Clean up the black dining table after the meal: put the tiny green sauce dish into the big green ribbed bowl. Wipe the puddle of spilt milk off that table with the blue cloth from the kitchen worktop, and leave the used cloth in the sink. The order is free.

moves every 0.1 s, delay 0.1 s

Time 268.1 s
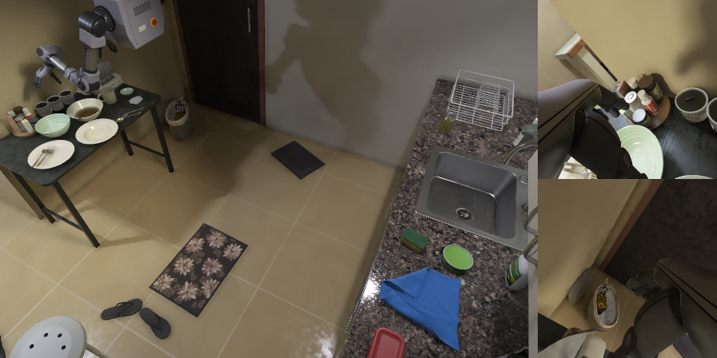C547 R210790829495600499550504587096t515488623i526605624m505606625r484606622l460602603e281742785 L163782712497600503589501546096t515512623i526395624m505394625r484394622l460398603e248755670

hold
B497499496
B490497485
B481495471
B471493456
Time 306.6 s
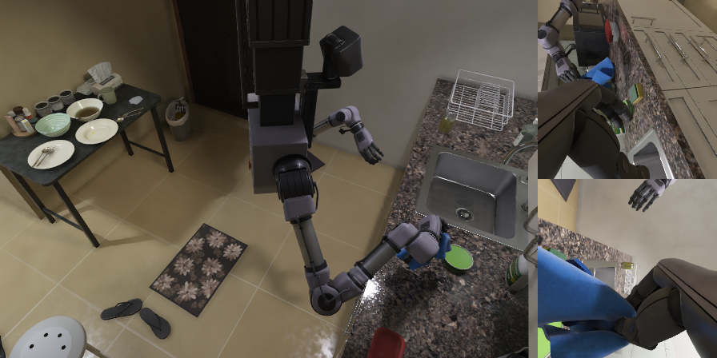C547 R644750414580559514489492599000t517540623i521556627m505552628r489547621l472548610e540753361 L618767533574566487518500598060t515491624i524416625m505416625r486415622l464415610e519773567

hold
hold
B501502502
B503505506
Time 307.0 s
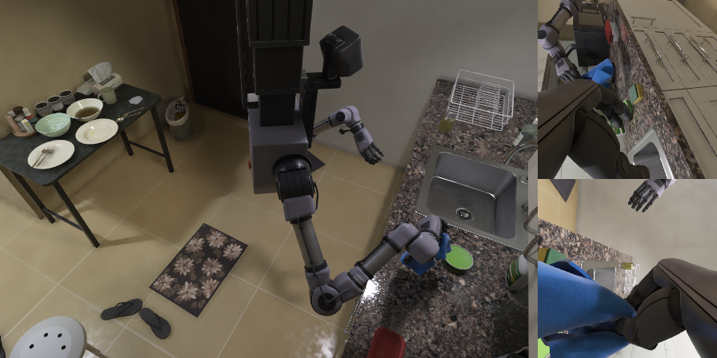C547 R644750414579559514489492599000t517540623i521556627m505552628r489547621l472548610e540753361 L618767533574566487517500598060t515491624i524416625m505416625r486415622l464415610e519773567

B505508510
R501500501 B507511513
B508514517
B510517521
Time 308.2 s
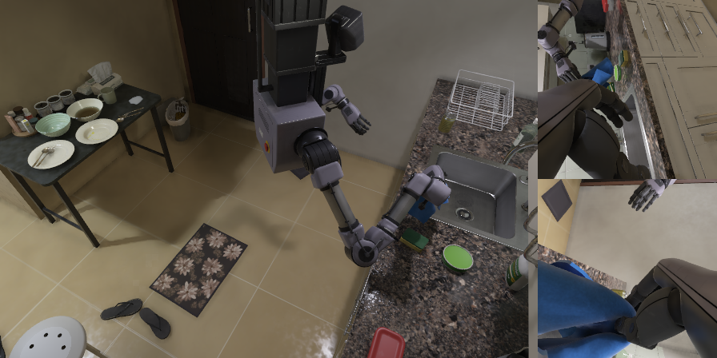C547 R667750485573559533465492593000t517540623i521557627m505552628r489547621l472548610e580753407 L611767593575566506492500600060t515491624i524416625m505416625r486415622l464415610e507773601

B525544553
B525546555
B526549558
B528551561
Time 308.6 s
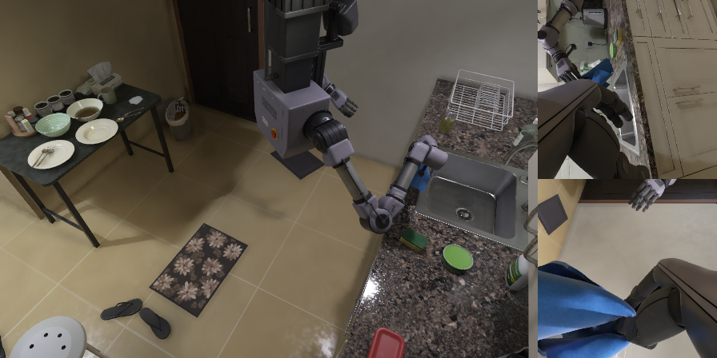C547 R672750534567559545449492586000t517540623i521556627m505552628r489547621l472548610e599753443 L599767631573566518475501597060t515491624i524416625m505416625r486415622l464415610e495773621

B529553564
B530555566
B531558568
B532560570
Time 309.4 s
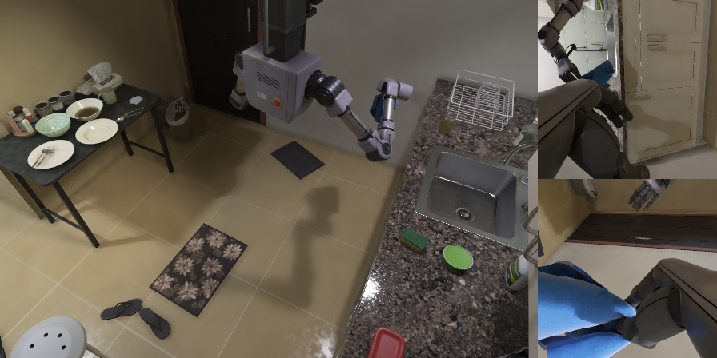C547 R648750654543559568419492558000t518541623i521556627m505552628r489547621l472548610e619753541 L541768712559566547438501578060t515491624i524416625m505416625r486415622l464415610e450773661

B534565577
B535566578
B535567580
B536568580
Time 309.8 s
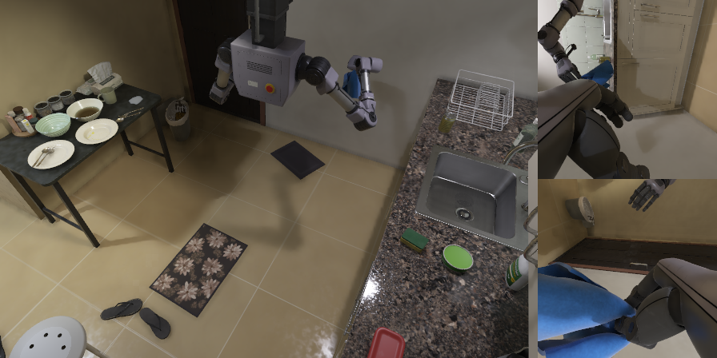C547 R618750706527559576408492539000t518541623i521557627m505552628r489547621l472548610e614754583 L502767741548566558423501564060t515491624i524416625m505416625r486415622l464415610e428773671

Rt502532483 B535567579
B535567579
B535567579
B535566578
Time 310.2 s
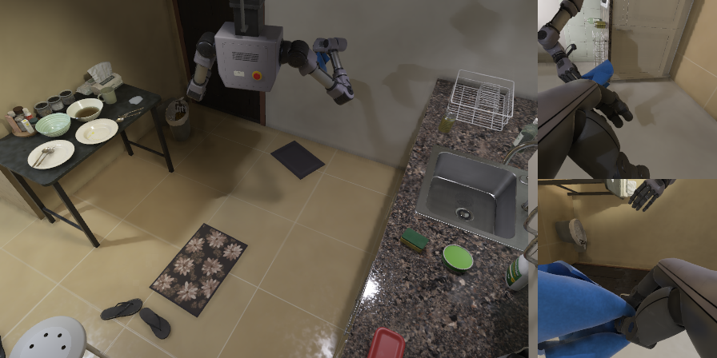C547 R563750764506559580401492513000t518541623i521557627m505552628r489547621l472548610e590754650 L442767767531566569409500541060t515491624i524416625m505416625r486415622l464415610e385773679

B535567579
B534565578
B534565578
B534564576
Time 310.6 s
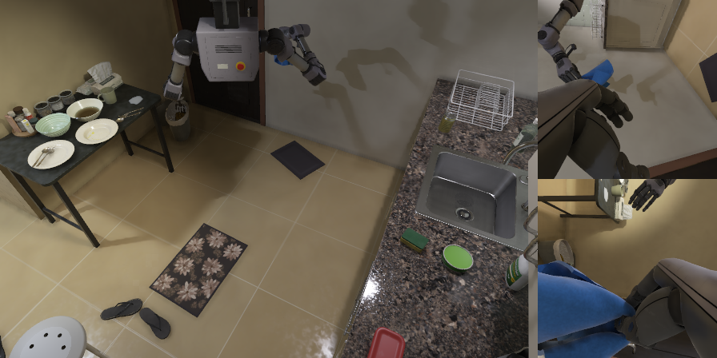C547 R504750801487559579401492489000t518542623i521557627m505552628r489547621l472548610e557754697 L386767775514566574402500518060t515491624i524416625m505416625r486415622l464415610e352773676

B533563574
B533562574
B532560571
B532559570
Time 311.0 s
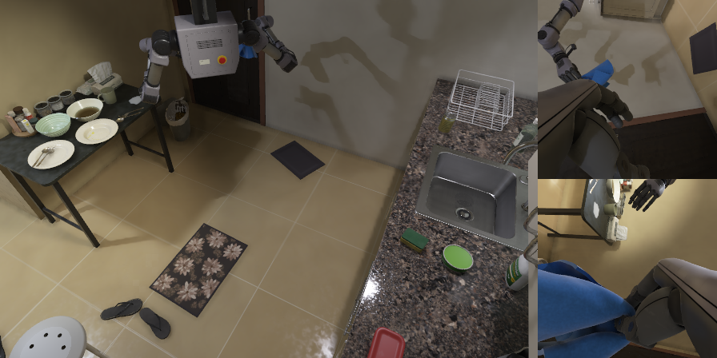C547 R444750822470559575406492468000t519542623i521558628m505551628r489547621l472548610e518754732 L334767770497566575400501496060t515491624i524416625m505416625r486415622l464415610e322773666

B531557568
B530554565
B528552562
B527551561
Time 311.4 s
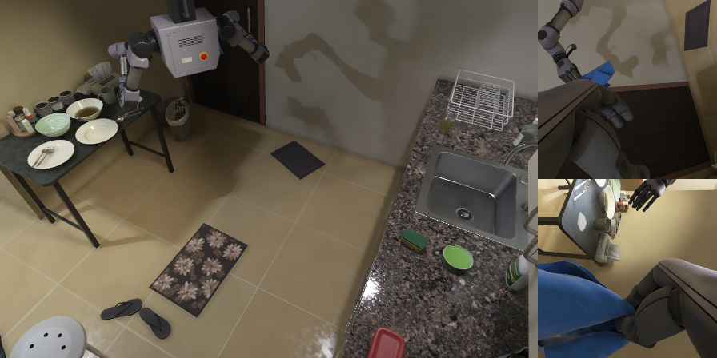C547 R386750829455559567414492450000t519542623i521558628m505551628r489547621l472548610e477754755 L289767756482566573403501476060t515491624i524416625m505416625r486415622l464415610e298773652

B526548558
B526546555
B525543551
B523541549
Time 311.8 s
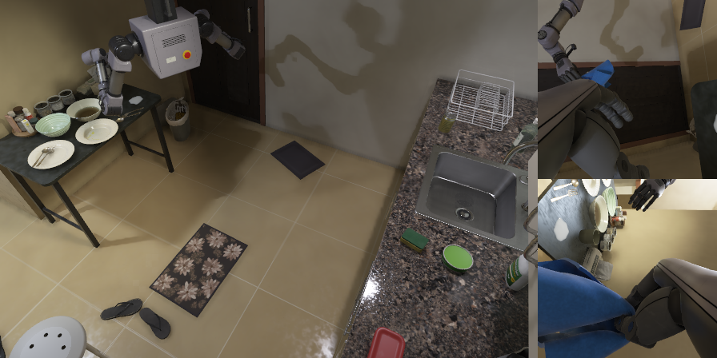C547 R337750825445559559424492436000t519542622i521558628m505551628r489547621l472548610e439754768 L253767737470566569408500460060t515491624i524416625m505416625r486415622l464415610e280773636

B521537545
B520535543
B518532539
B517530535
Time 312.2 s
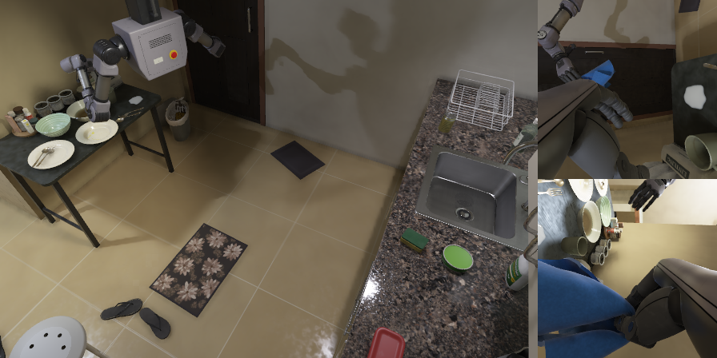C547 R300750817437559551433492427000t519543622i521558628m505551628r489547621l472548610e408753774 L228767719461566565415500448060t515491624i524416625m505416625r486415622l464415610e268773622

B515526531
B513522528
B512519524
B510516519
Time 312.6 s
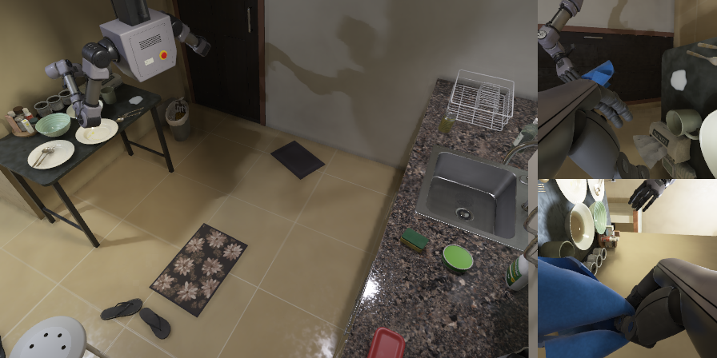C547 R278750809434559546438492422000t519543622i521558628m505551628r489547621l472548610e392753775 L214767706456566561419500442060t515491624i524416625m505416625r486415622l464415610e262773614

B508513515
B506510512
B504507508
B502503504
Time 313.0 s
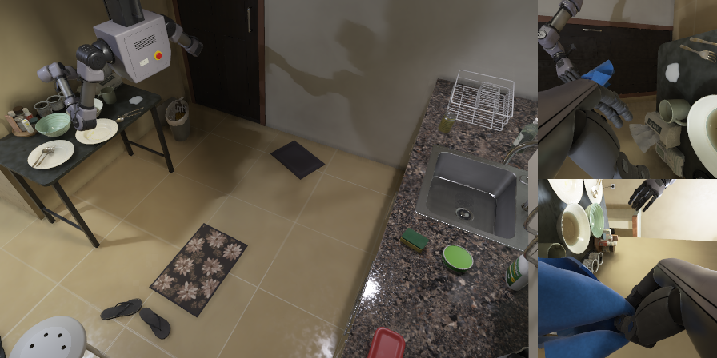C547 R266750804432559543442492419000t519543622i521558628m505551628r489547621l472548610e379753775 L207767698453566559422500438060t515491624i524416625m505416625r486415622l464415610e258773608

hold
hold
hold
R499508499500498500500
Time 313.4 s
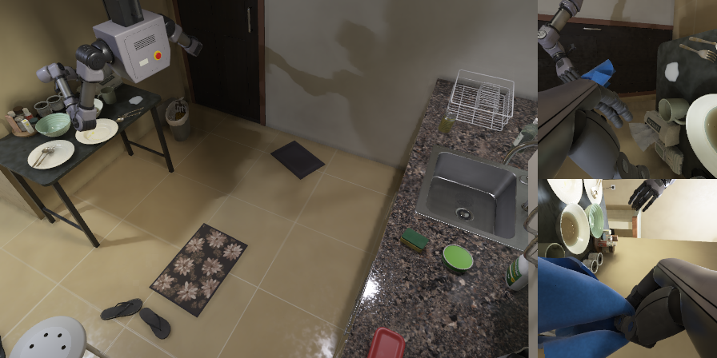C547 R265750804432559543442492419000t519543622i521558628m505551628r489547621l472548610e379753775 L207767698453566559422500438060t515491624i524416625m505416625r486415622l464415610e258773608

R498518497500496499500
R497531496499493499500
R497541495499491498500
R497547494500490498500
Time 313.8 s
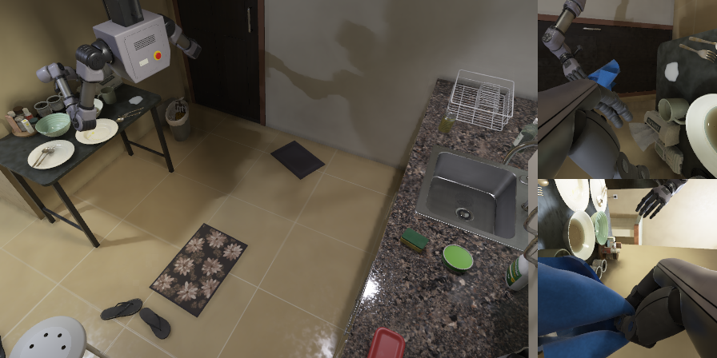C547 R264760803429560537448492415000t519543622i521558628m505551628r489547621l472548610e377757773 L207767698453566559422500438060t515491624i524416625m505416625r486415622l464415610e258773608

R496550493500489498500
R495550493499489497500
R495550493499489497500
R495550493499489497500
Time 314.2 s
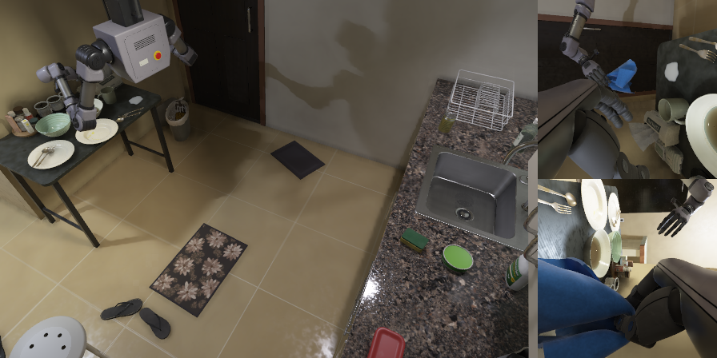C547 R262784799426563523464493407000t520543622i521559628m505551628r489547621l472548610e368766764 L207767698453566559422500438060t515491624i524416625m505416625r486415622l464415610e258773608

R496550493499489497500
R496549492499489497500
R495549490500489497500
R495547486500491498500
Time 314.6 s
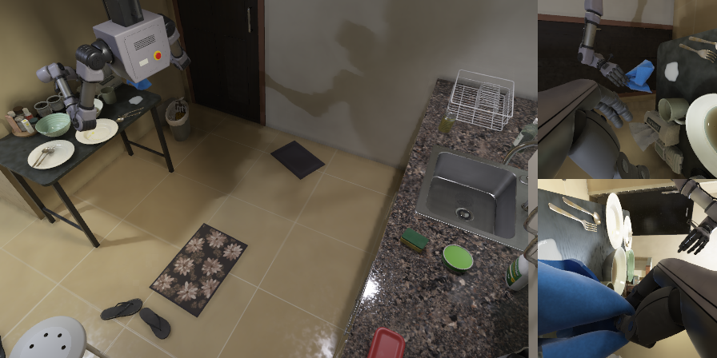C547 R260804796425565511478492403000t520543622i521559628m505551628r489547621l472548610e359769760 L207767698453566559422500438060t515491624i524416625m505416625r486415622l464415610e258773608

R495543481500494498500
R496540475500496498500
R495536471
R495533469
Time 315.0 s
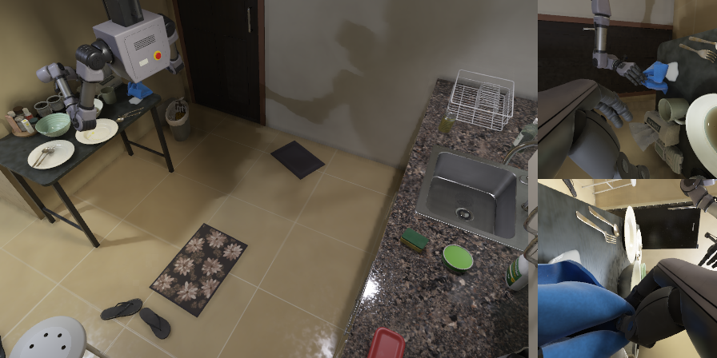C547 R258824785426567505487492401000t520543622i521559628m505550628r489547621l472548610e349774751 L207767698453566559422500438060t515491624i524416625m505416625r486415622l464415610e258773608

R496532467
R496532467
R496530468
R496524473
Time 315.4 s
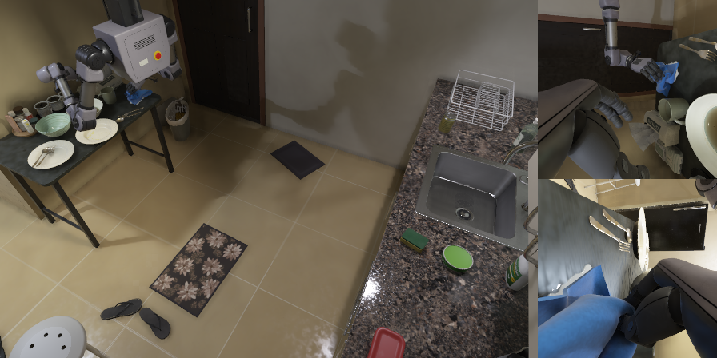C547 R256838770426567505487493401000t520543622i521559628m505550628r489547621l472548610e346777740 L207767698453566559422500438060t515491624i524416625m505416625r486415622l464415610e258773608

R497518478
R498514483
R498511486
R499507491
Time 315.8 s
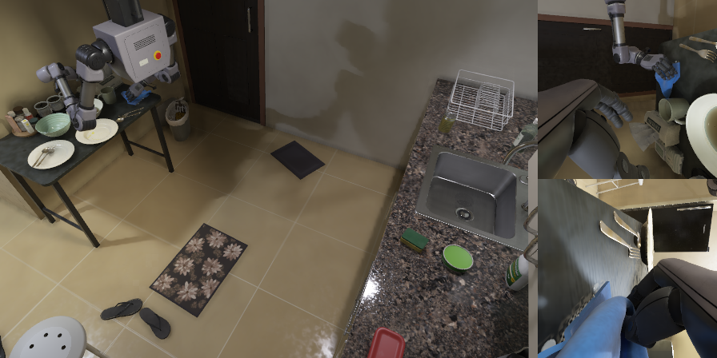C547 R255844763426567505486493401000t520543622i521559628m505550627r489547621l472548610e345778735 L207767698453566559422500438060t515491624i524416625m505416625r486415622l464415610e258773608

hold
hold
R501504497499500500500
hold
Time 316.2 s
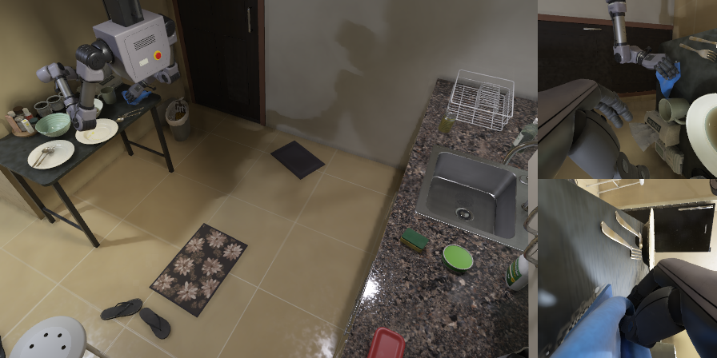C547 R254844762426567506486493401000t519543622i521558628m505550627r489547621l472548610e344779734 L207767698453566559422500438060t515491624i524416625m505416625r486415622l464415610e258773608

hold
R510503495
R520503495
R531503499
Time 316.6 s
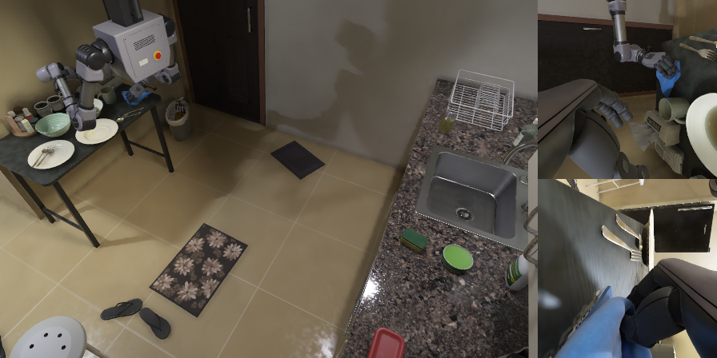C547 R257844761425566506486493401000t519543622i521558628m505550627r489547621l472548610e348779733 L206767698453566559422500438060t515491624i524416625m505416625r486415622l464415610e258773607

R538503507
R535503517
R529503527
R518503535
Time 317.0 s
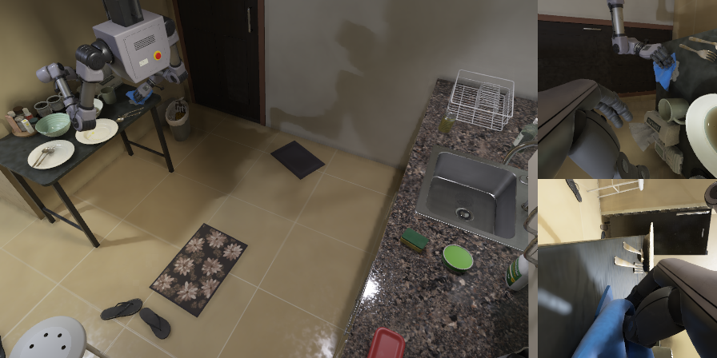C547 R270844767425566505486492401000t519543622i521558628m505550627r489547621l472548610e359779738 L206767698453566559422500438060t515491624i524416625m505416625r486415622l464415610e258773607

R508502539
R493502537
R482502533
R471502524
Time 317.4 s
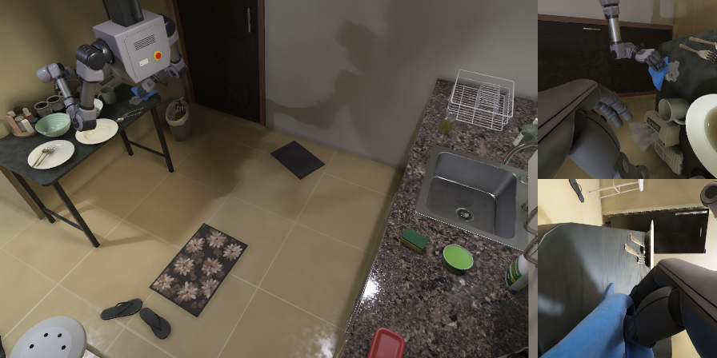C547 R269844781425566505487492401000t519543622i521558628m505550627r489547621l472548610e351774750 L207767698453566559422500438060t515491624i524416625m505416625r486415622l464415610e258773608

R464502513
R463502497
R466502484
R474502472
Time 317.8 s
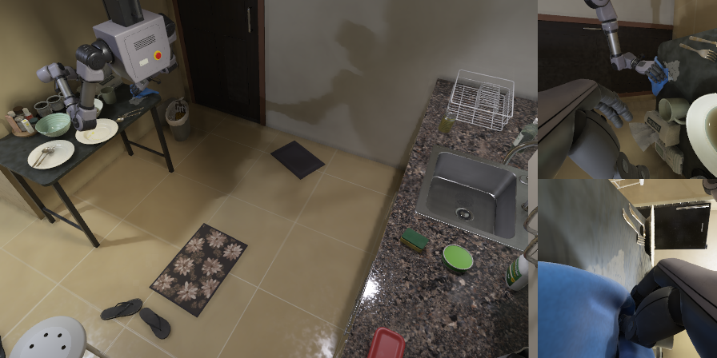C547 R255844782426567505486493401000t519543622i521558628m505550627r489547621l472548610e336771752 L207767699453566559422500438060t515491624i524416625m505416625r486415622l464415610e258773608

R485502465
R501503463
R514503466
R527503473
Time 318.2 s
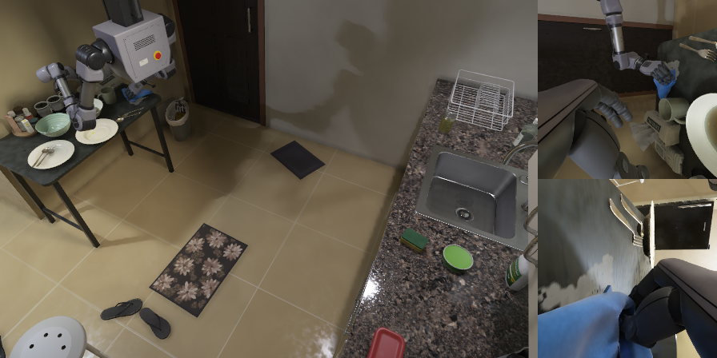C547 R252844770426567506486493401000t519543622i521558628m505550627r489547621l472548610e338775743 L206767698453566559422500438060t515491624i524416625m505416625r486415622l464415610e258773608

R535503485
R538503501
R534502515
R524502528
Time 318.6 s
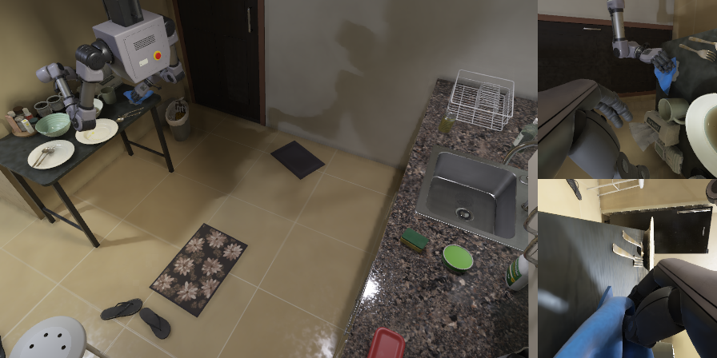C547 R266844767425566505486493401000t519543622i521558628m505550627r489547621l472548610e355779738 L206767698453566559422500438060t515491624i524416625m505416625r486415622l464415610e258773607

R511503535
R494502535
R480502530
R470502515
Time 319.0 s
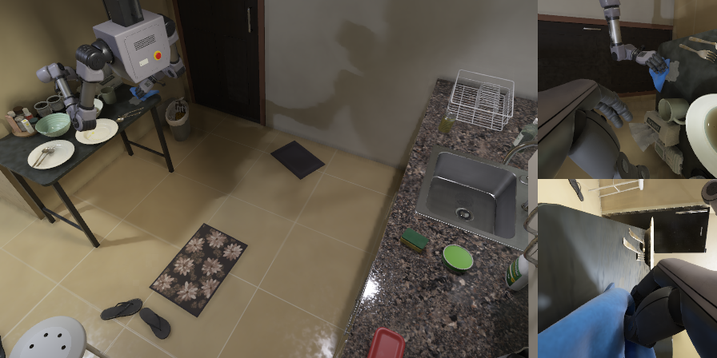C547 R266845780426567505487492401000t519543622i521558628m505550627r489547621l472548610e348775749 L207767698453566559422500438060t515491624i524416625m505416625r486415622l464415610e258773608

R465501500
R471502482
R483502470
R503503466
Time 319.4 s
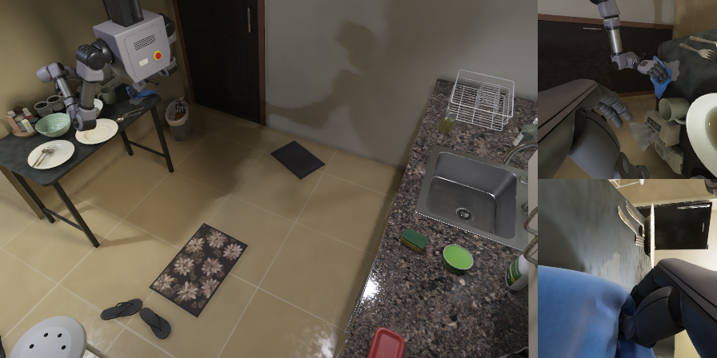C547 R254844775426567505486493401000t519543622i521558628m505550627r489547621l472548610e340775745 L206767699453566559422500438060t515491624i524416625m505416625r486415622l464415610e258773608

R519503471
R530503487
R532503505
R522502522
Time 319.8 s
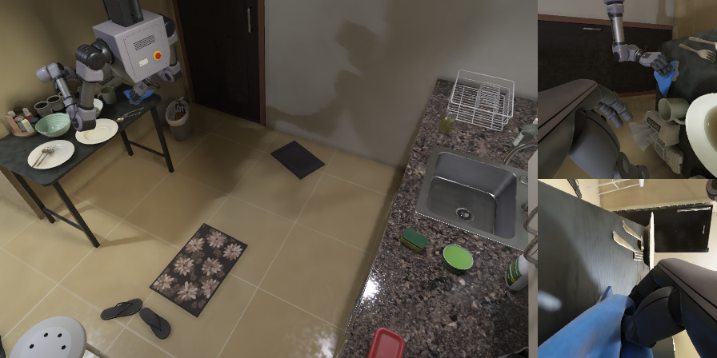C547 R263844769425566505486493401000t519543622i521558628m505550627r489547621l472548610e351778740 L206767698453566559422500438060t515491624i524416625m505416625r486415622l464415610e258773607

R506502531
R487502524
R474502509
R480502488
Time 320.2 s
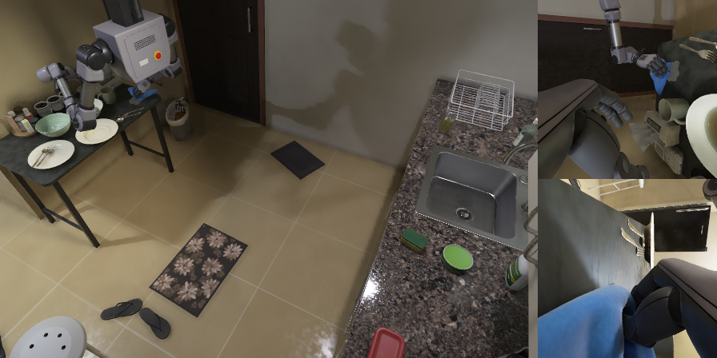C547 R260844778426567505486492401000t519543622i521558628m505550627r489547621l472548610e344775747 L207767699453566559422500438060t515491624i524416625m505416625r486415622l464415610e258773608

R493500475
R505491482
R510478498
R506466512
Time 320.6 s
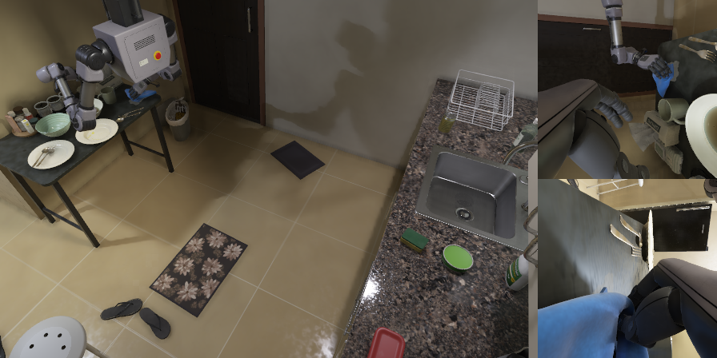C547 R260840772426567505486493401000t519543622i521558628m505550627r489547621l472548610e349777741 L207767698453566559422500438060t515491624i524416625m505416625r486415622l464415610e258773607

R500459517
R498455516
R500453514
R503450512
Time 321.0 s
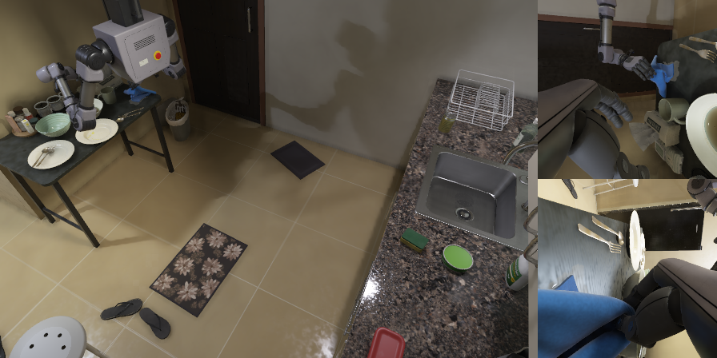C547 R260821778426567505486493401000t519543622i521558628m505550627r489547621l472548610e354776746 L207767698453566559422500438060t515491624i524416625m505416625r486415622l464415610e258773607

R503446512
R504446512
R504447514500501501500
R504448516500506502500
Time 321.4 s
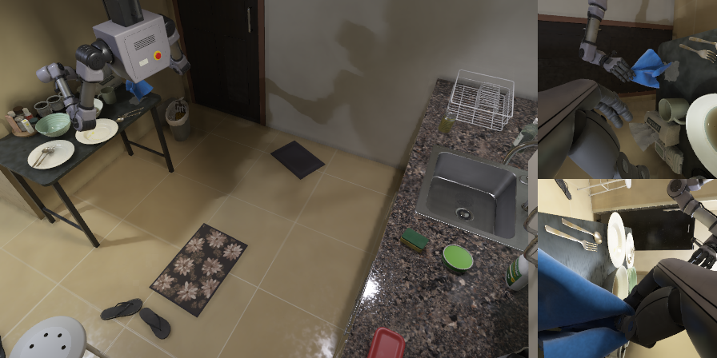C547 R262798784426567506485493401000t519543622i521558628m505550627r489547621l472548610e361772755 L207767698453566559422500438060t515491624i524416625m505416625r486415622l464415610e258773607

R504449517500511503500
R504450519500514503500
R504450521501515504500
R503450522501515504500
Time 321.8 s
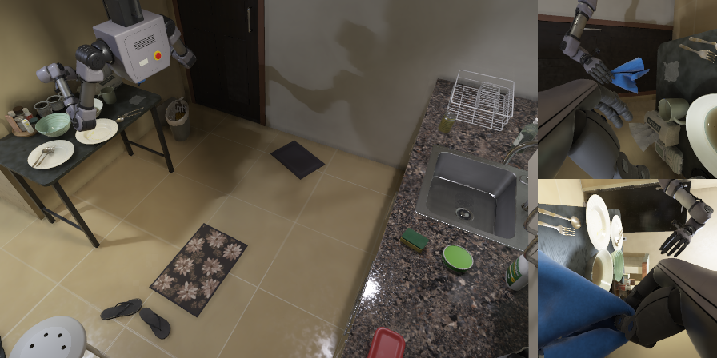C547 R264779791426565519470493405000t519543622i521558628m505550627r489547621l472548610e369767762 L207767698453566559422500438060t515491624i524416625m505416625r486415622l464415610e258773607

R503450522501516504500
R503453522501515504500
R502458520501513504500
R501468515501510503500
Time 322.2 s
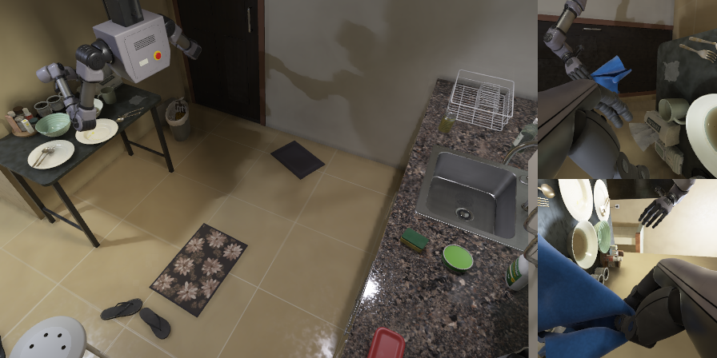C547 R265756802430560537448492415000t519543622i521558628m505550627r489547621l472548610e378755774 L207767698453566559422500438060t515491624i524416625m505416625r486415622l464415610e258773607

R501478510501507502500
R501489505
hold
hold
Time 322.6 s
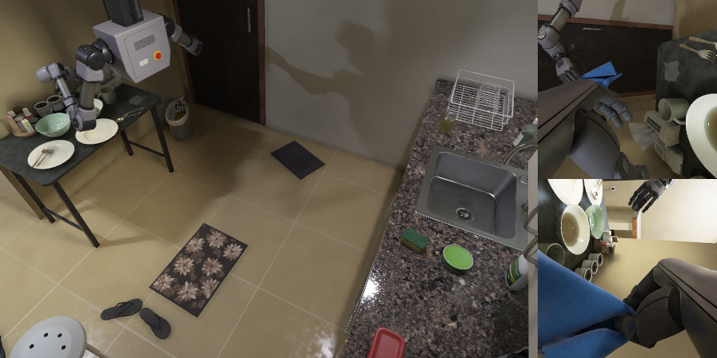C547 R266749805431559542443492418000t519542623i521558628m505551628r489547621l472548610e379752776 L207767698453566559422500438060t515491624i524416625m505416625r486415622l464415610e258773607

hold
hold
hold
hold
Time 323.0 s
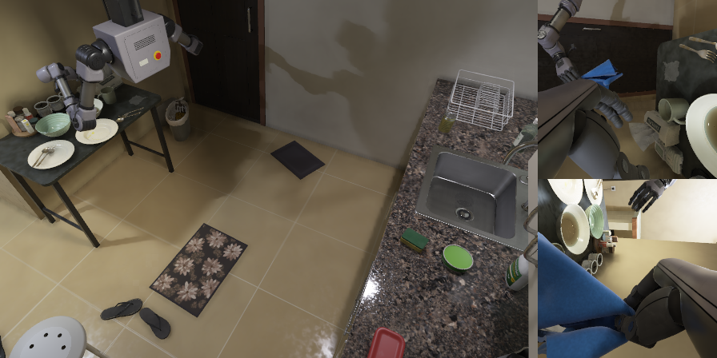C547 R266750805431559542443492418000t519543623i521558628m505551628r489547621l472548610e380752776 L207767698453566559422500438060t515491624i524416625m505416625r486415622l464415610e258773608

hold
hold
R500500500500501500500
hold
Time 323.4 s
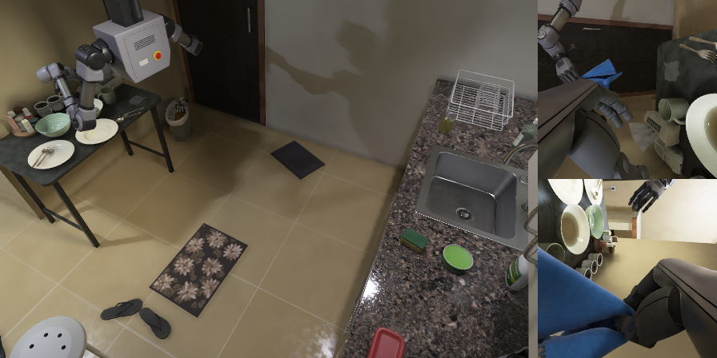C547 R266750805431559542443492418000t519542623i521558628m505551628r489547621l472548610e380752776 L207767698453566559422500438060t515491624i524416625m505416625r486415622l464415610e258773608

B499497497
B498493493
B497489489
B496485485
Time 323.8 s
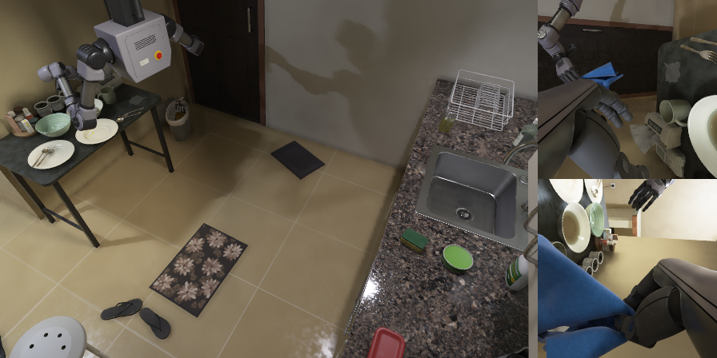C547 R270750808432559544441492420000t519542623i521558628m505551628r489547621l472548610e384753777 L209767702454566560421500439060t515491624i524416625m505416625r486415622l464415610e259773611

B495481481
B494478478
R500500500 B493474474
B492471471
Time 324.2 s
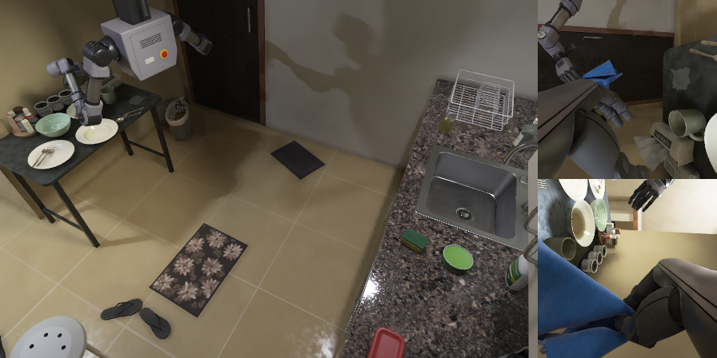C547 R285750816435559548436492423000t519542623i521558628m505551628r489547621l472548610e394752778 L218767714458566562417500444060t515491624i524416625m505416625r486415622l464415610e262773618

B491467467
B490464464
B488460460
B487458457
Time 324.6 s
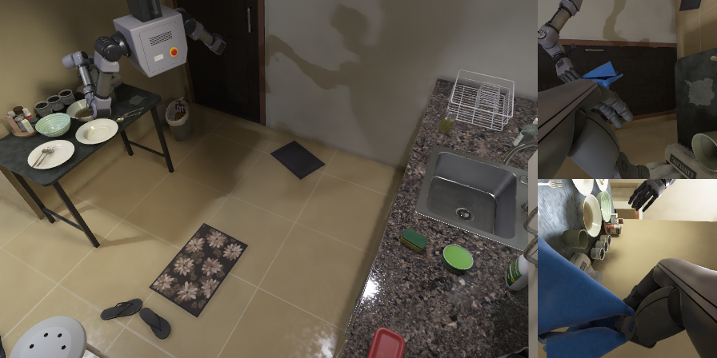C547 R317750831441559555428492431000t519542623i521558628m505551628r489547621l472548610e424753780 L239767737465566567411500454060t515491624i524416625m505416625r486415622l464415610e272773639

B487455454
B486452451
B485449448
B484446446
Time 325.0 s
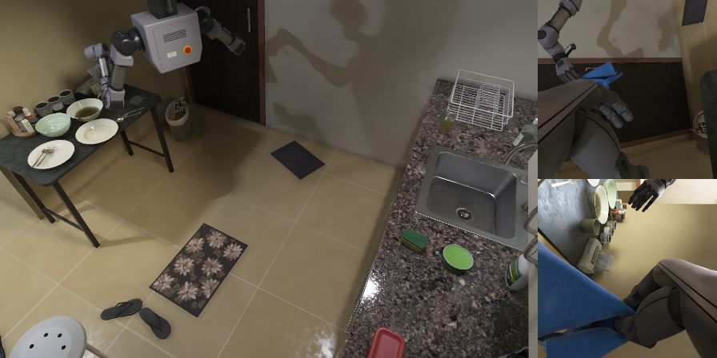C547 R360749843450559563418492443000t518542623i521557628m505551628r489547621l472548610e457753778 L268767763476566571405500468060t515491624i524416625m505416625r486415622l464415610e287773660

B483444443
B481441440
B481439438
B481438438
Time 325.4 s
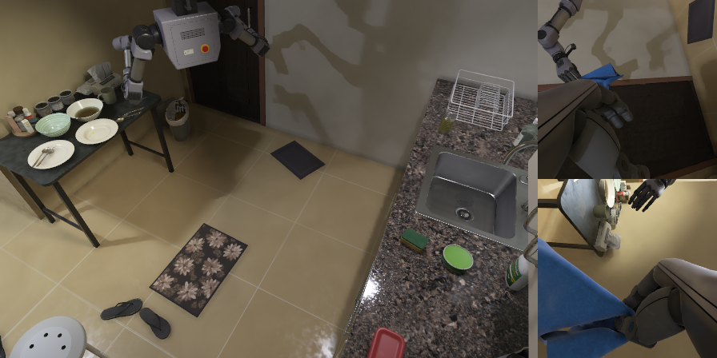C547 R407749850460559570411492456000t518542623i521557627m505551628r489547621l472548610e487753771 L304767785487566574401500483060t515491624i524416625m505416625r486415622l464415610e302773677

B480437436
B479435433
B479434432
B478432431
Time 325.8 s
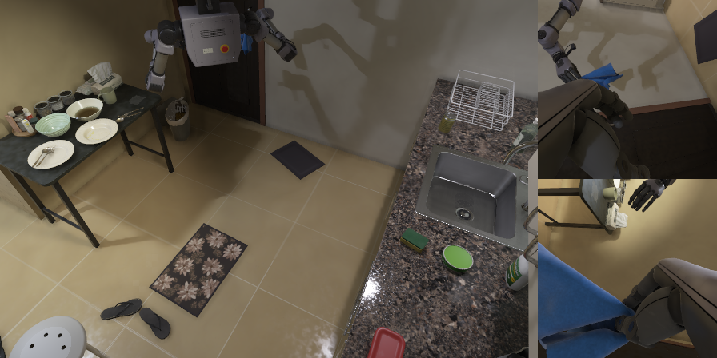C547 R466750847475559577404492475000t518541623i521557627m505551628r489547621l472548610e529753755 L353767804502566575400500503060t515491624i524416625m505416625r486415622l464415610e330773699

B478430429
B478430428
B477429428
B476428427
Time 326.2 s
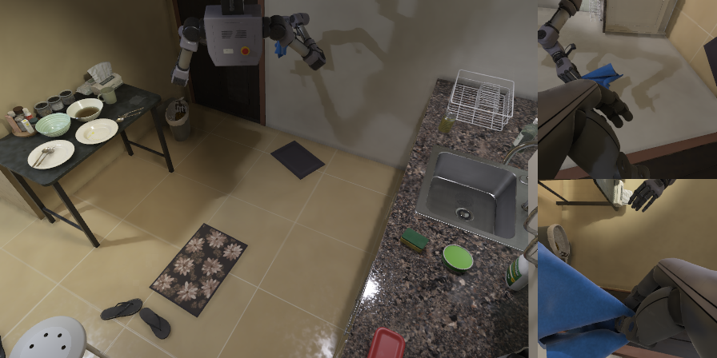C547 R537749829494559581400492499000t518541623i521557627m505551628r489547621l472548610e580753719 L416767814520566573404500527060t515491624i524416625m505416625r486415622l464415610e373773719

B477428427
B477427426
B477428426
B477429427
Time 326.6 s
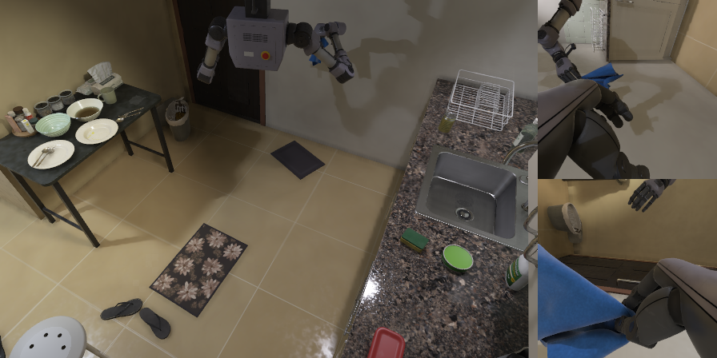C547 R597749796512559580403492521000t518541623i521556627m505551628r489547621l472548610e614753680 L475767809536566566412500548060t515491624i524416625m505416625r486415622l464415610e412773726

B477430428
B477430428
B478430429
B478430429
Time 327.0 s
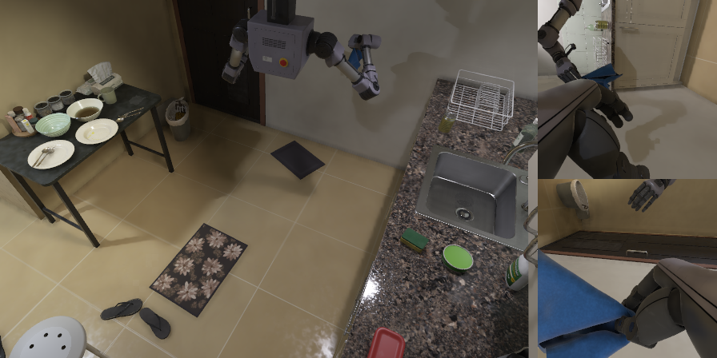C547 R645750753529559575410491542000t517540623i521556627m505551628r489547621l472548610e638753635 L530767792550566557425500566060t515491624i524416625m505416625r486415622l464415610e450773725

B478432432
B479433432
B480436435
Rt503533482 B480437435
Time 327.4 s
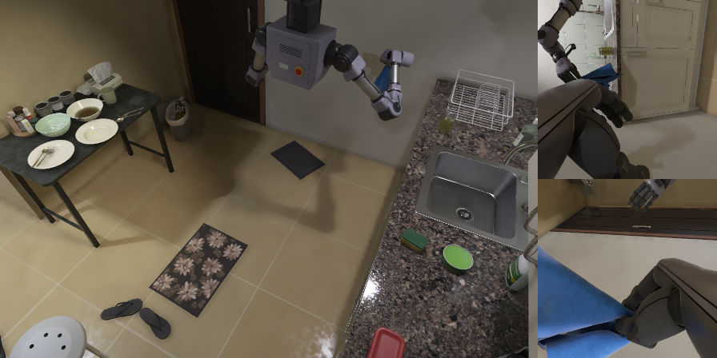C547 R683750703544559568420492560000t517540624i521556627m505551628r489547621l472548610e651753590 L578767765560566545440500580060t515491624i524416625m505416625r486415622l464415610e486773715

B481440438
B481440439
B482442442
B483445444
